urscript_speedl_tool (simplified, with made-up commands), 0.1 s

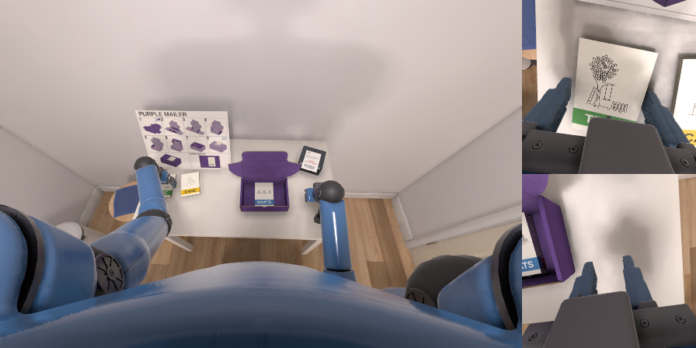R 215 768 335, 0 94 34, 100 0 0, 36. L -483 876 452, -13 98 15, 99 14 -2, 94. Base. Camera 1699, 0 86 50, 100 0 0

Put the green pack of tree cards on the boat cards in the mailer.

right: speedl(in_tool([0.000, 0.000, 0.000, 0.00, 0.00, 0.00]), a=5)
right: rq_move(156)
left: speedl(in_tool([0.004, -0.007, 0.027, -0.56, 0.08, -0.03]), a=5)
left: rq_move(24)
set_base([0.000, 0.000, 0.00])
